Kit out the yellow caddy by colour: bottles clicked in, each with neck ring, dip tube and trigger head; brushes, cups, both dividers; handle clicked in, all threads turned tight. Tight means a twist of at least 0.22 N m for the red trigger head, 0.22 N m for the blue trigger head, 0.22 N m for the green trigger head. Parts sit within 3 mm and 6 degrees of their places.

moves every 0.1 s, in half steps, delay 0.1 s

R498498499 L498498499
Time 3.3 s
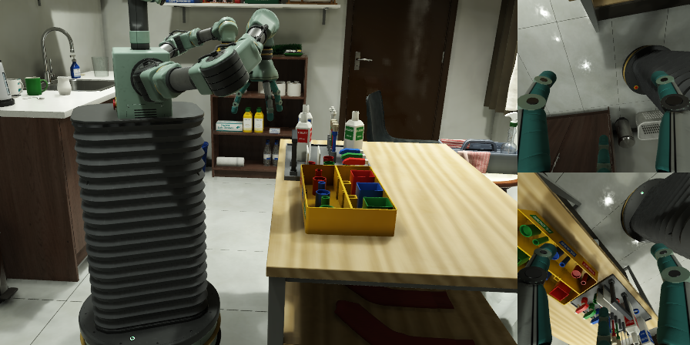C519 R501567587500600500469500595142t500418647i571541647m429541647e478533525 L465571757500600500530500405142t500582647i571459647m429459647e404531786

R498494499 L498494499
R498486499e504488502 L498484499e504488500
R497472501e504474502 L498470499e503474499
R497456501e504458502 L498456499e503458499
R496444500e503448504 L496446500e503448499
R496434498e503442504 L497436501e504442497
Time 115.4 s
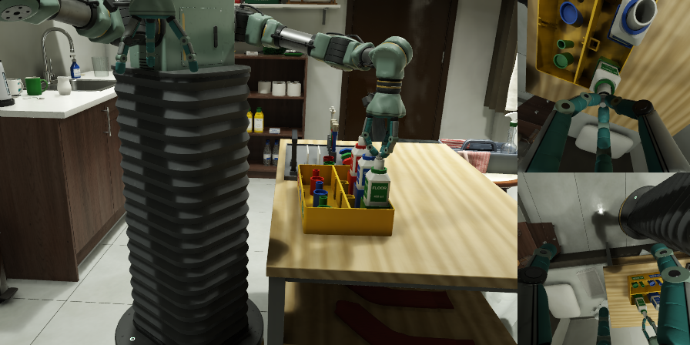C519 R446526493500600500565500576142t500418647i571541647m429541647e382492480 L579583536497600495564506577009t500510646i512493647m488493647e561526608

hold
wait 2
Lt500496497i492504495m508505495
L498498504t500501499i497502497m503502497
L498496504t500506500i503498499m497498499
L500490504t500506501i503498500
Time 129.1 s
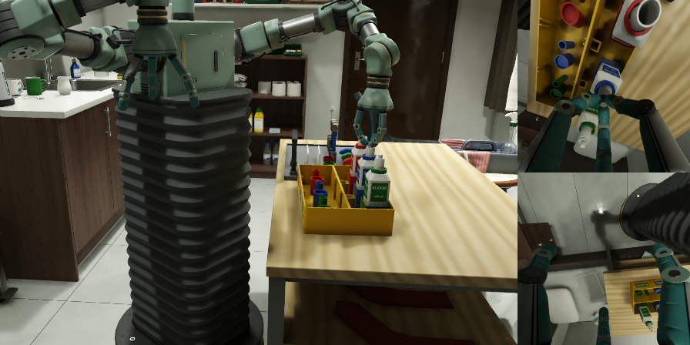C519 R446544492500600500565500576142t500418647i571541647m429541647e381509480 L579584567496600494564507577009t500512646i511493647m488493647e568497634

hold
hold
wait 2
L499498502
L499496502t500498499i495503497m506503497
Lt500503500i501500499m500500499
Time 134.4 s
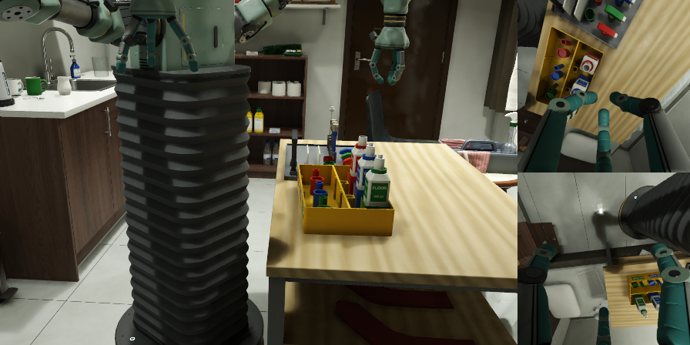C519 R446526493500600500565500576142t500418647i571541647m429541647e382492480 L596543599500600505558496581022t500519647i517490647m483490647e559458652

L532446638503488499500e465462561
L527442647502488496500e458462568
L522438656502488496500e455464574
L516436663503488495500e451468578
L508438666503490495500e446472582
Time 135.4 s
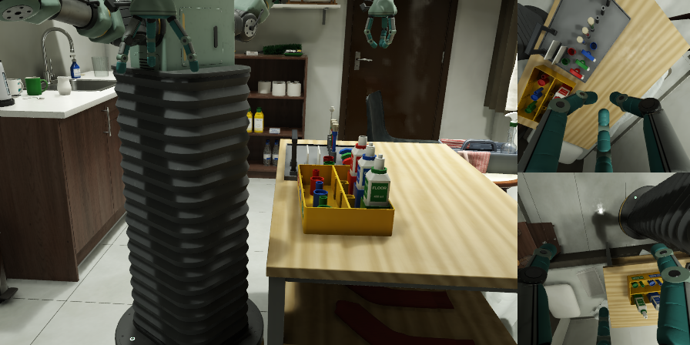C519 R446526493500600500565500576142t500418647i571541647m429541647e382492480 L603520665505600507544492589022t500519647i517490647m483490647e536445688

L463490648502496496500e441520587
R497498501 L457502641e443530583
L455514633501498498500e446534578
L454524623e448542574
L455532612e453546570
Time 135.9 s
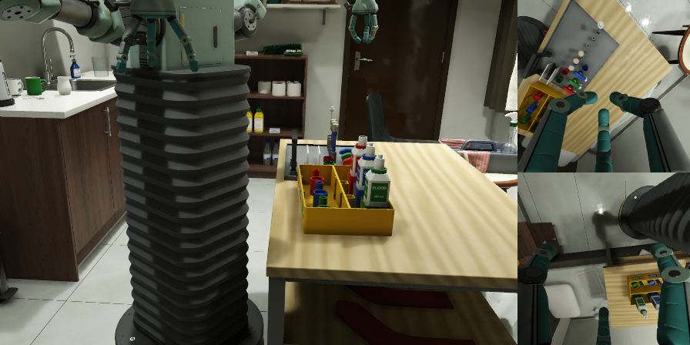C519 R446526493500600500565500576142t500418647i571541647m429541647e382492480 L595519696507600507541491591022t500519647i517490647m483490647e522450707

L456540601502502501500e456552565
L456548590501504503500e460556560
L457556579499506502500e465562556
L459558567498508504500e468562551
L463562555498508504500e473564545
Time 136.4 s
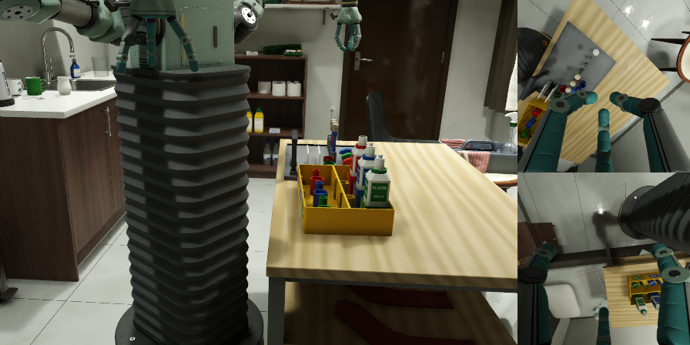C519 R446526493500600500565500576142t500418647i571541647m429541647e382492480 L586529718506600506543492590022t500519647i517490647m483490647e512462721

L468564546498510504500e479564539
L471564537498510504500e484564534
L473564529497510505500e488564530
L477560522497510505500e488560526
L481558515498512504500e493558521
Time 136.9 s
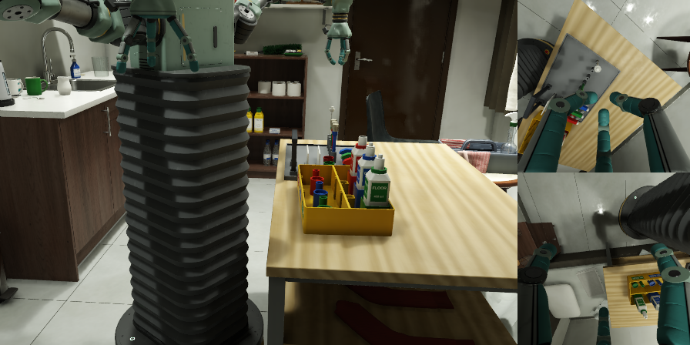C519 R446526493500600500565500576142t500418647i571541647m429541647e382492480 L579543728504600503549495587022t500519647i517490647m483490647e507476730

L485556508498512504500e495554518
L486550504498512504500e497550514
L490544501498512504500e499544511
L492540498499512502500e502540508
L495536497499510502500e503538506
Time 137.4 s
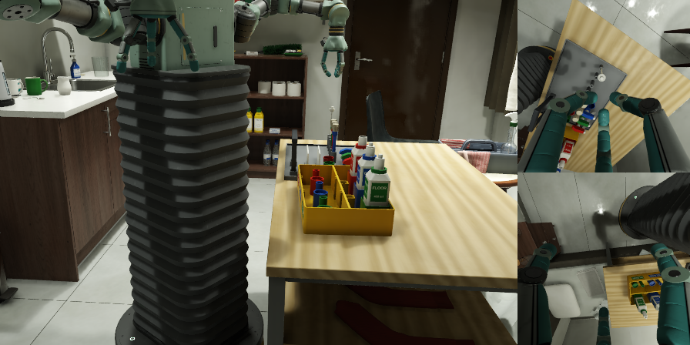C519 R447526493500600500565500576142t500418647i571541647m429541647e382492480 L576555730501600501557498582022t500519647i517490647m483490647e505487734

L496530495499508502500e502534505
L495526497499508502500e503528504
L496520495e501522503
L497514496500506500500e504520502
L497508496e502512501
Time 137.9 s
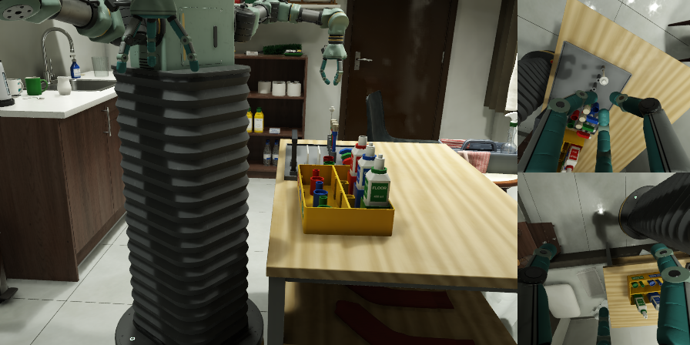C519 R447526493500600500565500576142t500418647i571541647m429541647e382492480 L575563729500600500562500578022t500519647i517490647m483490647e506494735

L498504499
hold
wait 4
L496496498
L495496497
hold
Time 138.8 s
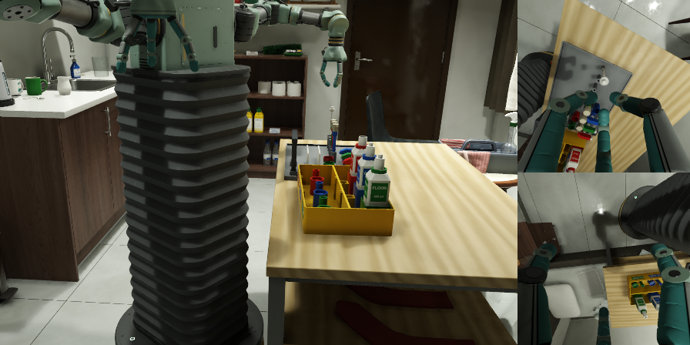C519 R447526493500600500565500576142t500418647i571541647m429541647e382492480 L575564729500600500563500577022t500519647i517490647m483490647e506496735

hold
hold
L497528501t500502500i501499500m499499500
L497558501498500499500
L498582499
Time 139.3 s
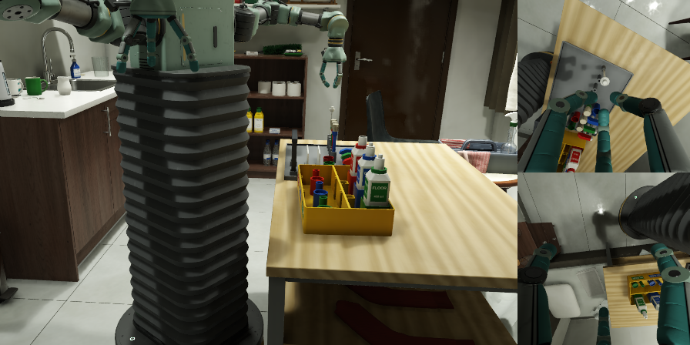C519 R446526493500600500565500576142t500418647i571541647m429541647e382492480 L575566728500600500563500577024t500520647i517490647m483490647e506496735

L497580501
L497554501e512528500
L497526501
hold
hold
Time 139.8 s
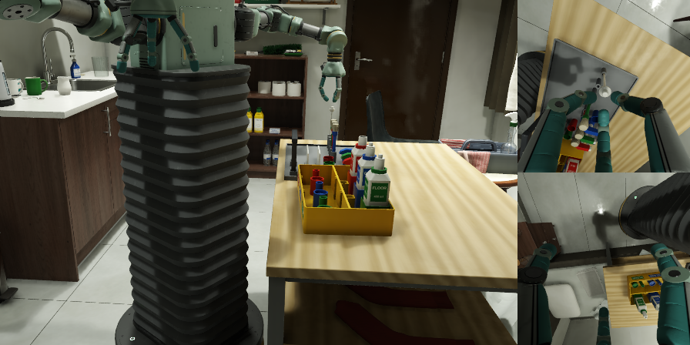C519 R447526493500600500565500576142t500418647i571541647m429541647e382491480 L575579728500600500563500577025t500521647i518490647m482490647e507502735

hold
L501510498
L503526499
L503540499
L500540500t500495500i496503500m504502500
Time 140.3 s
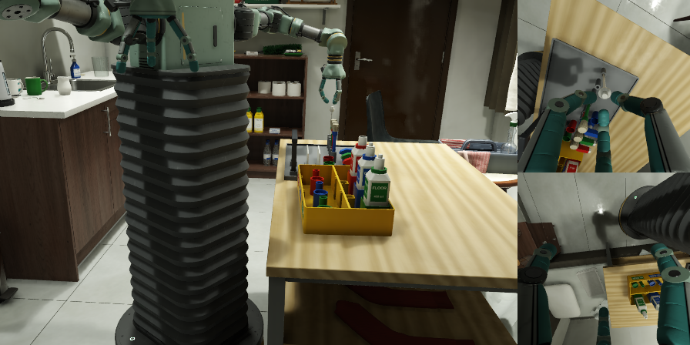C519 R446526493500600500565500576142t500418647i571541647m429541647e382491480 L576582728500600500563500577025t500521647i518489647m482490647e508503735

L498528499t500494500i495503500m505503500
Lt500494500i495503500
L497502501t500494500i495503500m505503500
Lt500494500i495503500m505503500
Lt500494500i495503500m505503500
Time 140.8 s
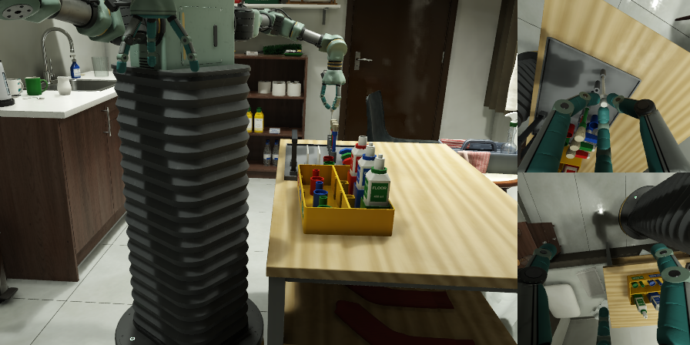C519 R447526493500600500565500576142t500418647i571541647m429541647e382491480 L576587728500600500563500577012t500513647i512493647m488493647e509505735

Lt500499499i494504499m501501499
Lt500495497i495503497m505504497
Lt500492495i491505494m510506494
Lt500490496i491505494m512506494
L498494499t500491496m511506494
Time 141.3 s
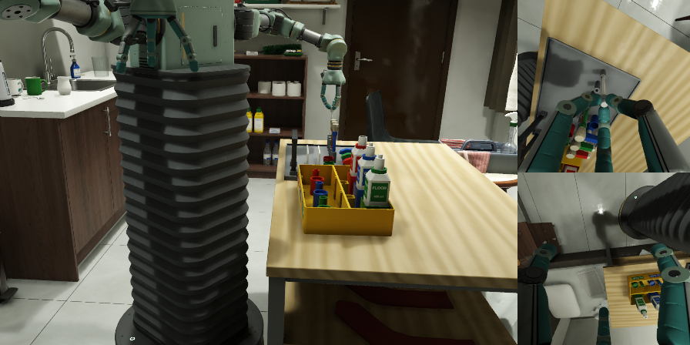C519 R446526493500600500565500576142t500418647i571541647m429541647e382491480 L576587728500600500563500577009t500512647i510494647m488493648e510505735

L497470501
L497440501e492484502
L497408501
L497394501
L496396500
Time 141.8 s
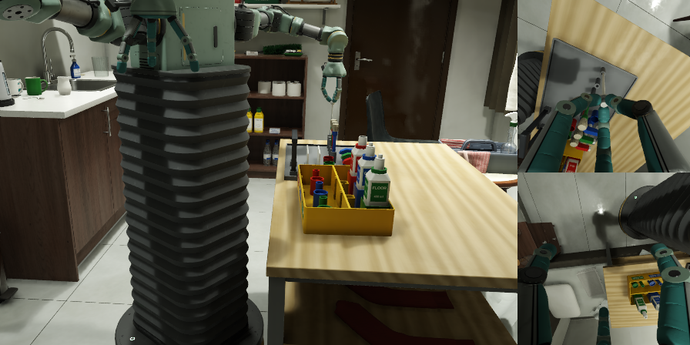C519 R447526493500600500565500576142t500418647i571541647m429541647e382492480 L576577728500600500563500577009t500511647i510493647m488493648e508503735

L498412499
L502436492
L508454481
L520472459e530502491
L531484435
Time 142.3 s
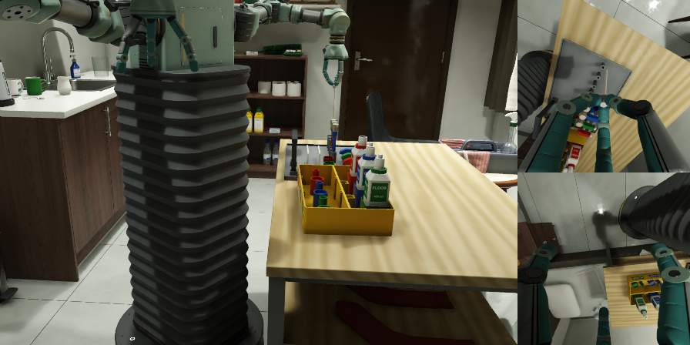C519 R446526493500600500565500576142t500418647i571541647m429541647e382492480 L577562726500600500563500577009t500510647i510493647m488493648e507495735

L544490406
L550492384
L549494365
L540494356
L531494351500500500500
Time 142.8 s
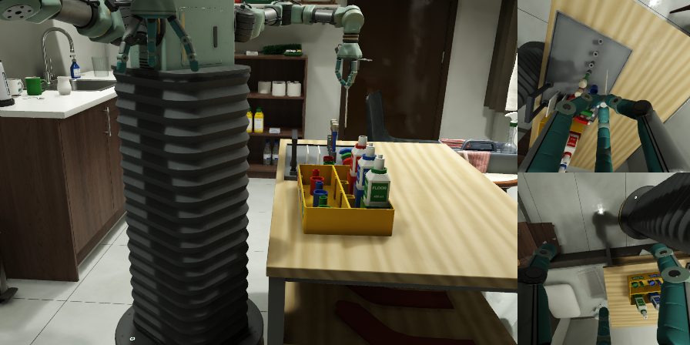C519 R447526493500600500565500576142t500418647i571541647m429541647e382492480 L587560704500600500563500577009t500510647i510493647m488493648e519497730

L524490347
L515486347
L509480345
L499468347
L492456348
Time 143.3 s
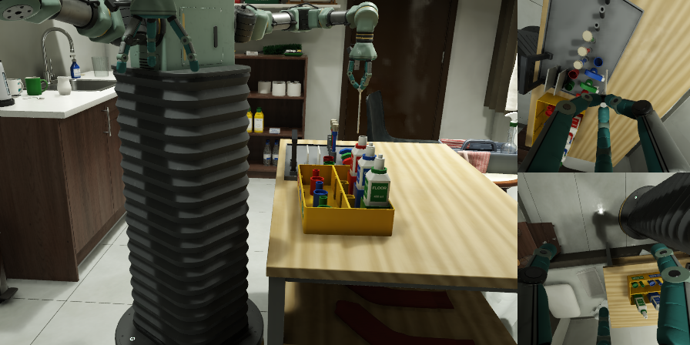C519 R447526493500600500565500576142t500418647i571541647m429541647e382492480 L592558671500600500563500577009t500510647i510493647m488493648e538502719

L484442350
Re503500499 L478434352e585518398
L473430353
L468434353
Re503500499 L464444353e568478380
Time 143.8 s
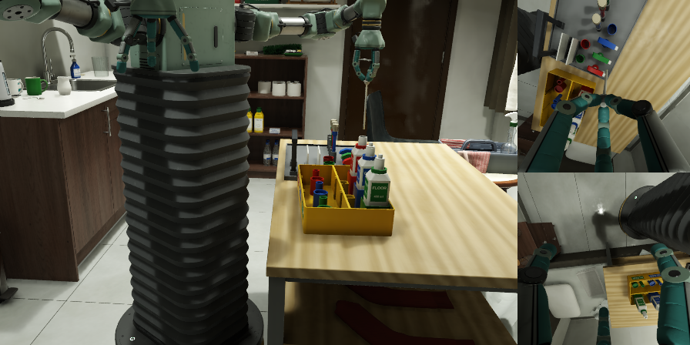C519 R447526493500600500565500576142t500418647i571541647m429541647e382492480 L589546638500600500563500577009t500510647i510493647m488493648e556508700

L462458352e557468379
L463470355e548464378
L463484359e540474376
L467492377498500499500
L472498401497500496500
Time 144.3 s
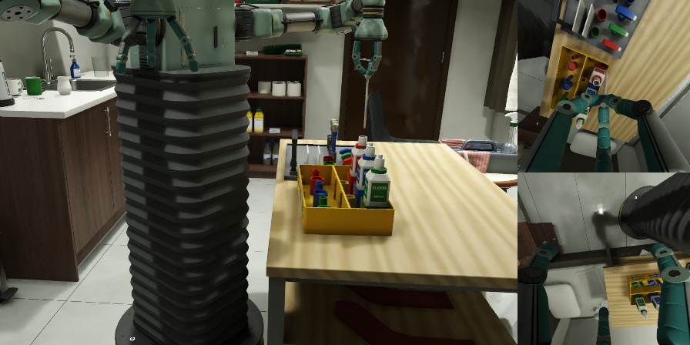C519 R446526493500600500565500576142t500418647i571541647m429541647e382492480 L582539606500600500563500577009t500510647i510493647m488493648e569502675

L481500442
L491500475
hold
L500498504
hold
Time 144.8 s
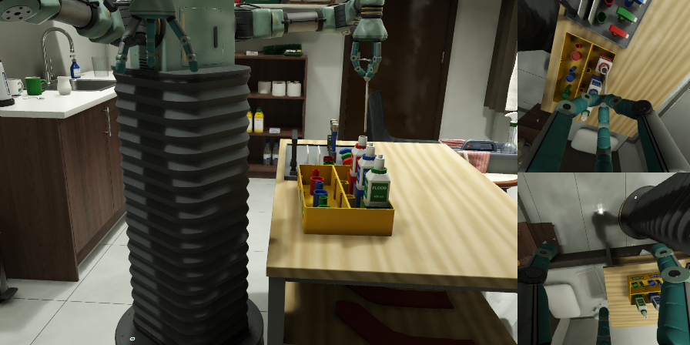C519 R446526493500600500565500576142t500418647i571541647m429541647e382492480 L579539596502600500563499577009t500510647i510493647m488493648e571501663

hold
hold
L499498502
L501498503
hold
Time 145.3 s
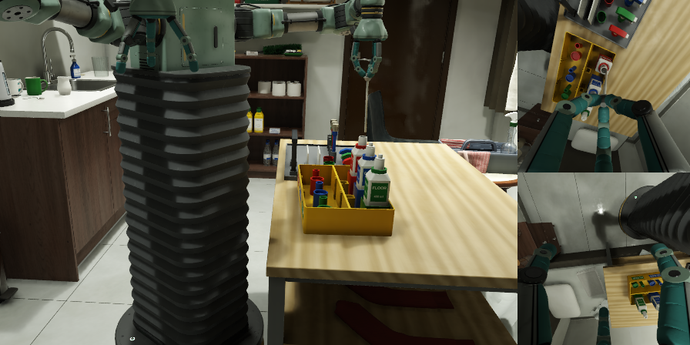C519 R446526493500600500565500576142t500418647i571541647m429541647e382492480 L580539596502600499563499577009t500510647i510493647m488493648e571502663

hold
L498498504
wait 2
L500500504496500503500
L502502505494500506500
L502506505491500509500
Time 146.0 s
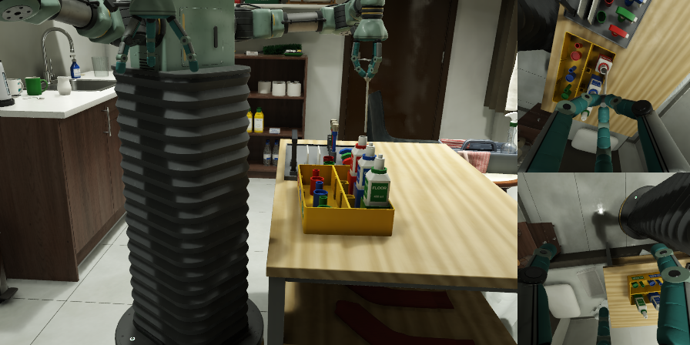C519 R446526493500600500565500576142t500418647i571541647m429541647e382492480 L580539596501600499563500577009t500510647i510493647m488493648e571502663

L502506505491500509500
L500504504493500508500
L500502504
L498518504
L499538502
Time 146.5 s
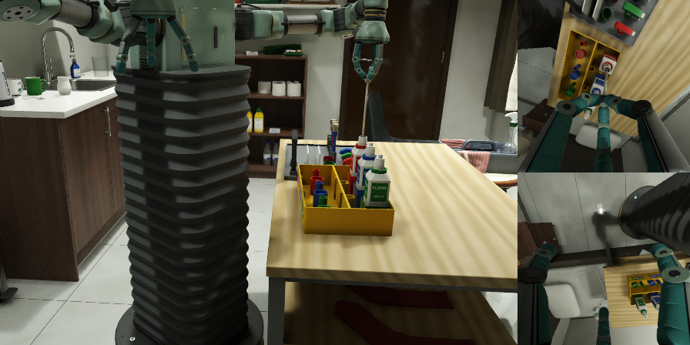C519 R446526493500600500565500576142t500418647i571541647m429541647e382492480 L580541597496600494563508577009t500510647i510493647m488493648e571505666

L497564501
L499584502
L498598504
L498604504
L498606504
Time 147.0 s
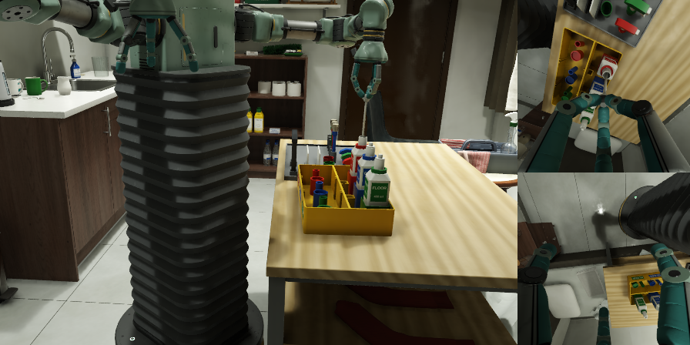C519 R446526493500600500565500576142t500418647i571541647m429541647e382492480 L580557597495600494563507577009t500510647i510493647m488493648e570513667

L497606501
L497600501
L497590501
L499570502
L499552502
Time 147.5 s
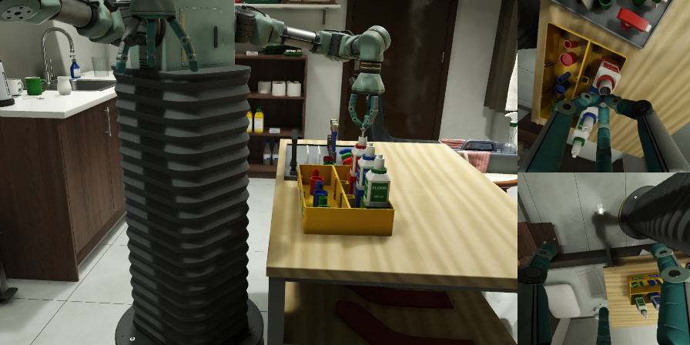C519 R446526493500600500565500576142t500418647i571541647m429541647e382492480 L580579597495600494563508577009t500510647i510493647m488493648e568525669

L499528502
hold
hold
hold
hold
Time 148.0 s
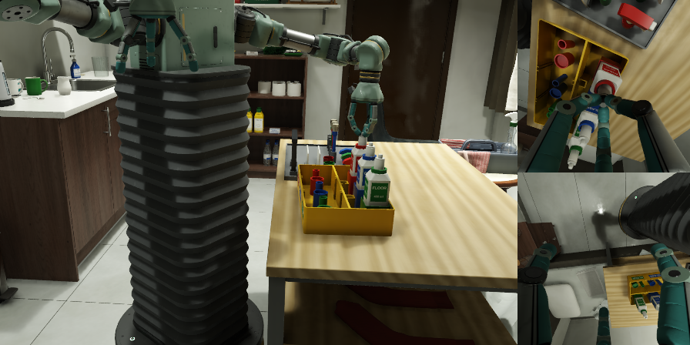C519 R446526493500600500565500576142t500418647i571541647m429541647e382492480 L580584597496600494563507577009t500510647i511493647m488493648e568528669

hold
L499498502t500497498i494504496m507504496
L499496502t500504499i501500498m501501498
L499492502t500504500i502499499m500500499
L498470504t500513500i510494500m491495499
L498448508500498500500t500521500i517490500m482489499
L498448533501490498500i515491500m484491500
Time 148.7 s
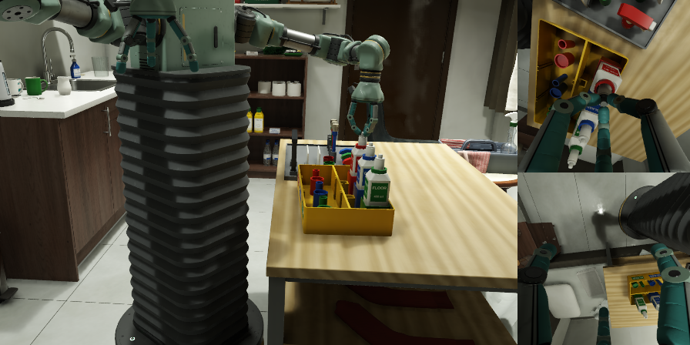C519 R446526493500600500565500576142t500418647i571541647m429541647e382492480 L580583597496600494563507577016t500516646i514492646m486492647e568528669

L499470561503480499500t500509500m491495500
L500514591504468500500
L503552607504462500500
L505576617504460500500
L505584617505460498500
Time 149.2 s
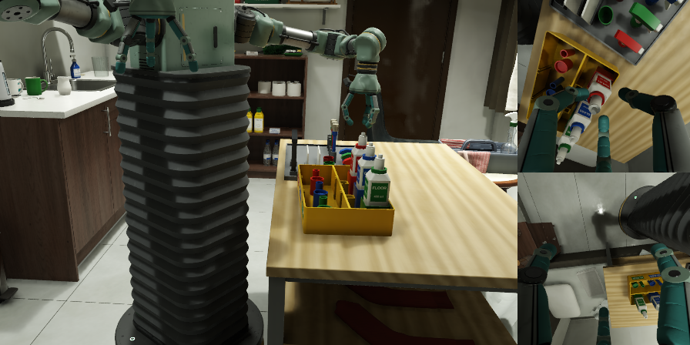C519 R446526493500600500565500576142t500418647i571541647m429541647e382492480 L580580610497600495550506587050t500533646i528483646m472484646e565525681

L505584617505460498500
L504582614505460498500
L502578608504462497500
L503570599504464497500
L501558582504472497500
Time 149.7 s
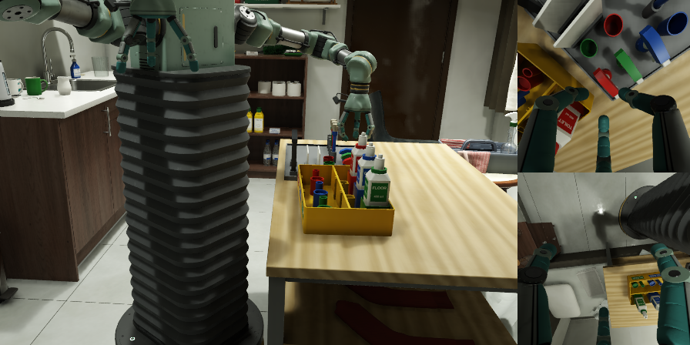C519 R446526493500600500565500576142t500418647i571541647m429541647e382492480 L582599634499600498522502598050t500533646i529483646m472484646e555525699

L501542562504478497500
L499524536
L499510518
hold
hold
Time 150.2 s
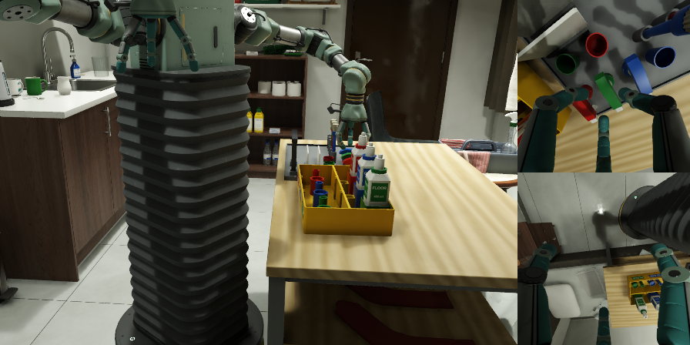C519 R446526493500600500565500576142t500418647i571541647m429541647e382492480 L582608647500600500507500600050t500533646i529483646m472484646e551523705

hold
hold
hold
L496496498
hold
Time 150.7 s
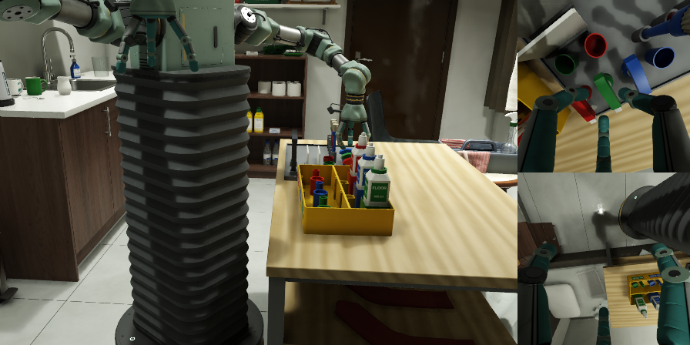C519 R446526493500600500565500576142t500418647i571541647m429541647e382492480 L582608647500600500507500600050t500533646i529483646m472484646e551523705

hold
hold
hold
L499516502
L499536502
L499552502
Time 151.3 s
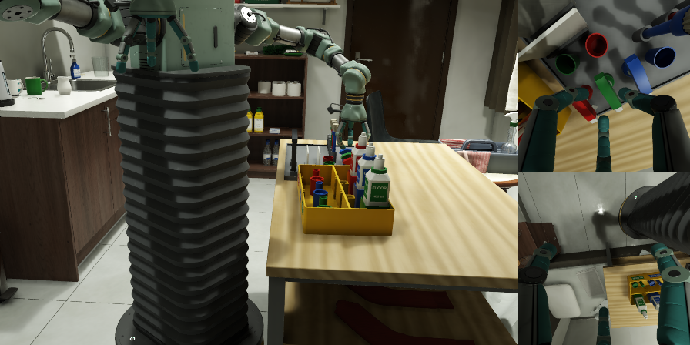C519 R446526493500600500565500576142t500418647i571541647m429541647e382492480 L582608647500600500507500600050t500533646i529483646m472484646e551523705

L497552501t500496500i497502500m503502500
L499536502t500488500i490506500m510506500
L497520501t500488500m510506500
Lt500498500i499501500m501501500
Lt500495498i494504497m507504497
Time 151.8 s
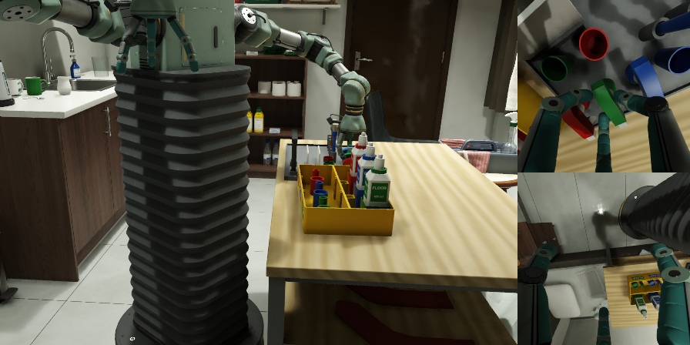C519 R447526493500600500565500576142t500418647i571541647m429541647e382492480 L582618647500600500507500600032t500523647i522487646m479488647e552528702

Lt500490496i487508494m513507494
Lt500484493i481511490m520511490
Li485509493m515510492
L498492499t500484493i491509495m509510494
L498466499i496509497m504510496
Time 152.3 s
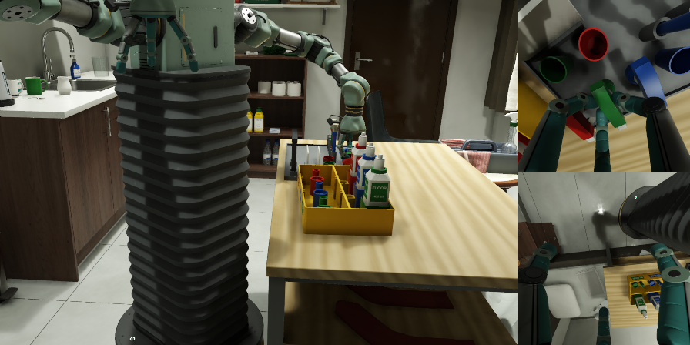C519 R446526493500600500565500576142t500418647i571541647m429541647e382492480 L582618647500600500507499600017t500521646i510490642m490490643e551528702

L498434499
L499396497t500485494i497510497m504511496
L497374489499498502500
L496362477500496500500t500484493i497511497m503512496
L496362466500496500500t500485493i492508494m509508494
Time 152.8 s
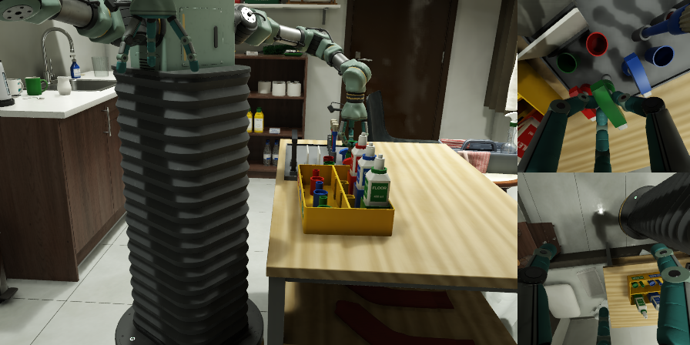C519 R446526493500600500565500576142t500418647i571541647m429541647e382492480 L582604646500600500507500600017t500522646i510491643m490491643e551521705

L495370447500494500500
L496378432500492500500
L494390406499490502500
L493404387500486500500
L492422368500484500500
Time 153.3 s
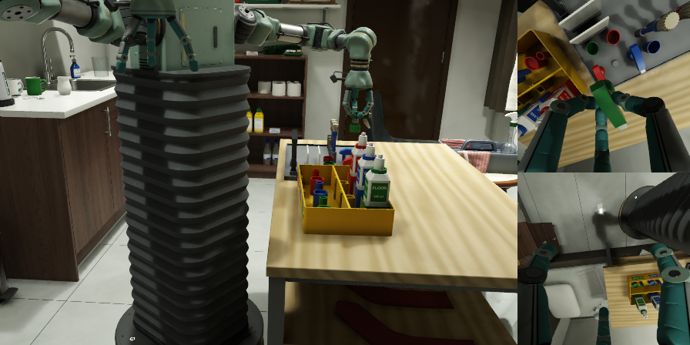C519 R446526493500600500565500576142t500418647i571541647m429541647e382492480 L582576634500600500502500600015t500521646i509491642m492491642e556519700

L489442357500482500500
L489462348500482500500e556504346
L488478346500482500500e547494343
L491490345500482500500e535492344
L491498345500482500500
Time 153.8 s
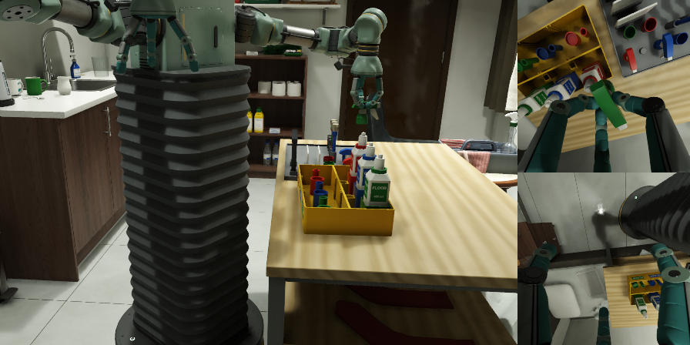C519 R447526493500600500565500576142t500418647i571541647m429541647e382492480 L581565603500600500489500599015t500521646i509491642m492491642e569522670

L491502345500482500500e510498344
L490504342498482499500e499492342
L492504343498482499500m506509495e487492340
L491504345498482499500
L490504347498482499500
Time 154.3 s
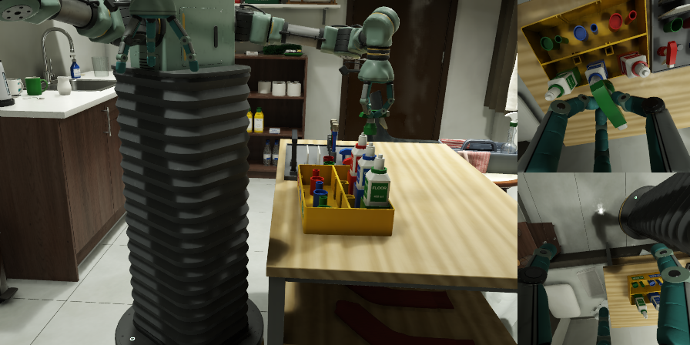C519 R446526493500600500565500576142t500418647i571541647m429541647e382492480 L580565568500600501476499597015t500521646i509491642m492491642e571520637

L492504352498482499500
L492504373498484499500
L494502403498488499500e452478387
L497500443
hold
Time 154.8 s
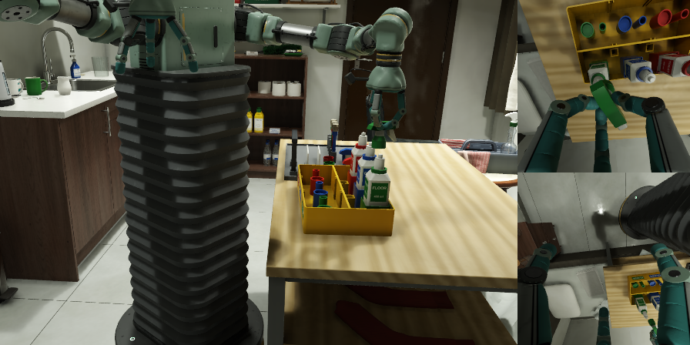C519 R446526492500600500565500576142t500418647i571541647m429541647e382492480 L578567538499600501464499593015t500521646i509491642m492491642e562518606

hold
hold
hold
hold
hold
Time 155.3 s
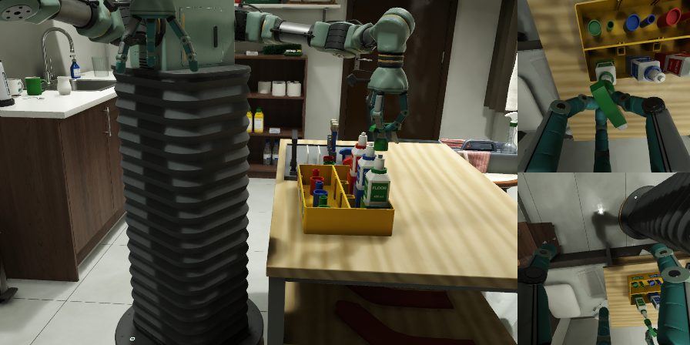C519 R446526493500600500565500576142t500418647i571541647m429541647e382492480 L578567535500600500463500593015t500521646i509491642m492491642e560516603

L499508502506498501500t500481491i490512492m510512491
L503518504510498503500t500480490i489512491m511513490
L503528504511498504500t500479490i487513491m512514490
L503532504i488511491m512512491
L501538503504500502500
